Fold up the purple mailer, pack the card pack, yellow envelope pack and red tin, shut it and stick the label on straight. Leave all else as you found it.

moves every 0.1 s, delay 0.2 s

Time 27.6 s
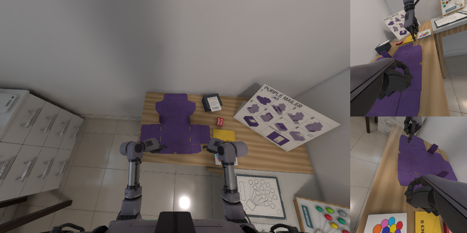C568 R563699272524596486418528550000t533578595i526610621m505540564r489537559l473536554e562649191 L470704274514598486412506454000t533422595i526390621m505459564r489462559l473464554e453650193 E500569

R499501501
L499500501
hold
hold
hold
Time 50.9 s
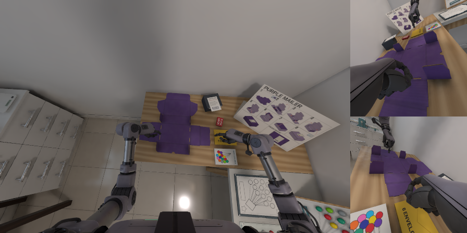C568 R580688287483597483429500570000t533578595i526610621m505540564r489537559l473536554e611631200 L457702299505599486409499458000t533422595i526395623m505459564r489462559l473464554e440651219 E500569

R452493516503490497500 L468498505500500508500
R450506516503491498500 L468498505500500508500
R450515513502493500500 L468498505501500508500
R453524509501495501500 L469498505501500508500
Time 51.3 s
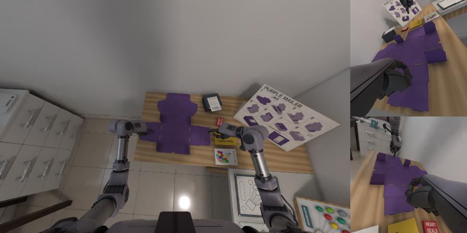C568 R565680292489598486420500560000t533578595i526610621m505540564r489537559l473536554e594643207 L445701301495599486410490458000t533422595i526390622m505459564r489462559l473464554e434651221 E500569

R458532506501497502500 L469498505500500507500
R461537504501499503500 L469498505500500508500
R462538503500500503500 L469497505501500508500
R471530501500500503500 L476498504501500506500
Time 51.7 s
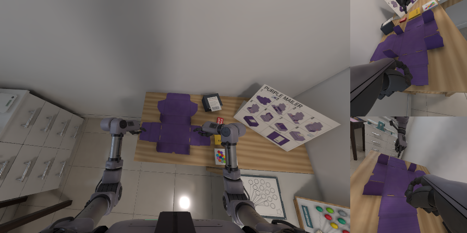C568 R545690297488598487416497554000t533578595i526610621m505540564r489537559l473536554e563652213 L430699303484598487412480458000t533422595i526390621m505459564r489462559l473464554e427649223 E500569

R485514500 L488499502
hold
R502500500
hold
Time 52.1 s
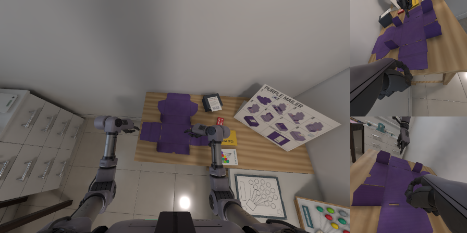C568 R532702297484598487416494554000t533578595i526610621m505540564r489537559l473536554e551652214 L420698305476596488414473457000t533422595i526390621m505459564r489462559l473464554e422648224 E500569

R498505500 L498507501500501500500
R496513498500501500500 L495518503500502500500
R494519497500502500500 L496521503500502500500
R492521496 L498517501
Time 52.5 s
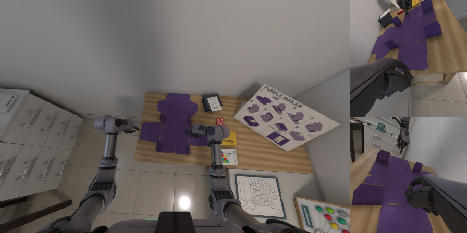C568 R532703297485598487416494554000t533578595i526610621m505540564r489537559l473536554e550652214 L420701305476596488413473458000t533422595i526390621m505459564r489462559l473464554e422648225 E500569

R495519497 L502510500
R498516499 L505505500
R500513500 L505505500500500496500
R501510500 L503509499499500489500i500497499
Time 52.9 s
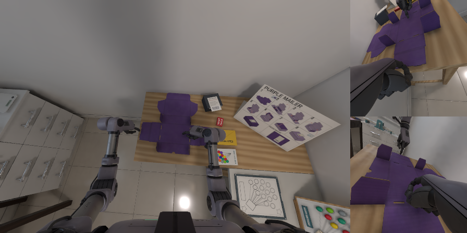C568 R530711296484598487417494555000t533578595i526610621m505540564r489537559l473536554e549652213 L419707306475596488413473460000t533422595i526391622m505459564r489462559l473464554e423648226 E500569

R501509499500501499500 L500512498498500483500
L498514498497500481500i501494498
R500507498 L499514497497500481500
Ri500496502 L501513497497500481500i501493497
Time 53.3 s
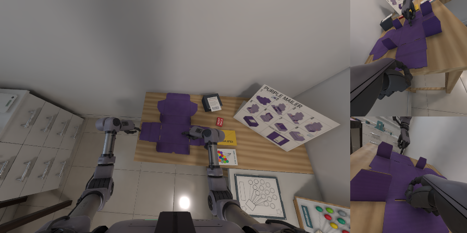C568 R529714297482598489417491555000t533578595i527614619m505540564r489537559l473536554e550652213 L421709306491599488410486460000t533422595i526394623m505459564r489462559l473464554e418646227 E500569

Ri500495502 L503512497498500481500i501492497
L504510497498501481500i501491497
Ri499494503 L506506497498501482500
L508500498498501483500i501490496
